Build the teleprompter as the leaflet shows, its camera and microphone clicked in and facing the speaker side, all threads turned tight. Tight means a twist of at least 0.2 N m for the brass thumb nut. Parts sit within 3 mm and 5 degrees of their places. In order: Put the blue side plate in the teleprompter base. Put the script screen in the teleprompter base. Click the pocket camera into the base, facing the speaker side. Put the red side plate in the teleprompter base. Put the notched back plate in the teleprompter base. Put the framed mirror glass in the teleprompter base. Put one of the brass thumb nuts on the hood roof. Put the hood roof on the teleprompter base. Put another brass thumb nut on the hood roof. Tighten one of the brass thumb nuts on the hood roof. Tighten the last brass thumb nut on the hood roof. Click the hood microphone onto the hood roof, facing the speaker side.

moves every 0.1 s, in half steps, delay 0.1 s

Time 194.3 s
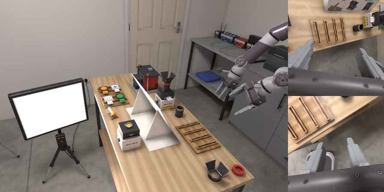C532 R619651500464593501501499600048e677543479 L609626437456582536500460591094e675531384

B482548483
B484545484
B485542485
B486539485
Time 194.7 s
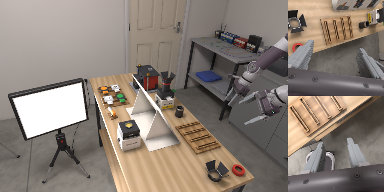C532 R626650483464593503506499600048e683543459 L614626421458582539504459591094e676531364

B487536487
B489531489
B490528490
B491524491
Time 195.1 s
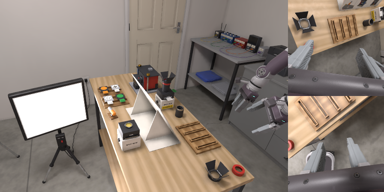C532 R631651471465593504510499600048e687543445 L616626409459582540508459591094e676531350

R502500502 B492520492
B494516494
B496512496
B497508497
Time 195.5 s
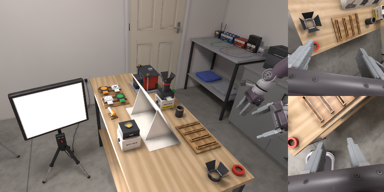C532 R634651464465593505512499599048e689543436 L617626402460582541510459591094e676531341

hold
B500502499
B503504499
B505508497
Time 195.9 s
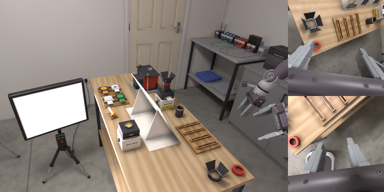C532 R635651462465593505513499599048e690543434 L618626400461582541511460591094e676531339

B507512495
B509515494
B512519493
B514522491
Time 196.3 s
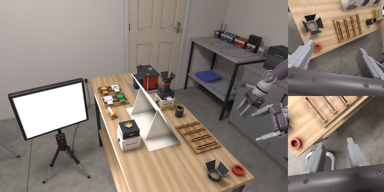C532 R632651460465593506514499599048e687543431 L614626398461582542512460591094e672531337

B516526489
B518529488
B521532487
B523536486
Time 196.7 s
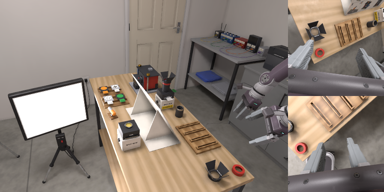C532 R625651455465593507517499599048e679543424 L606626394462582543515460590094e661531330

B525539484
B526541483
B528544482
B530547481
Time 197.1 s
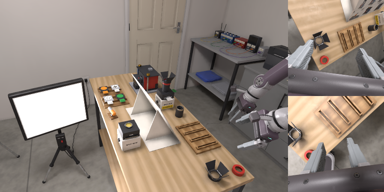C532 R614651448465593508522499598048e667543415 L592626388464582544519460590094e645531322

B532550480
B534552479
B535554478
B536556477
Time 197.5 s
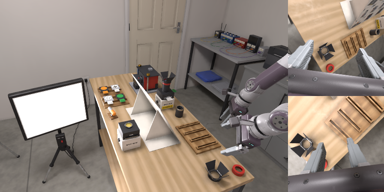C532 R600651439466593510527499596048e650543403 L574626380467582546524460588094e623531311

B537557476
B538559476
B539561475
B540563475
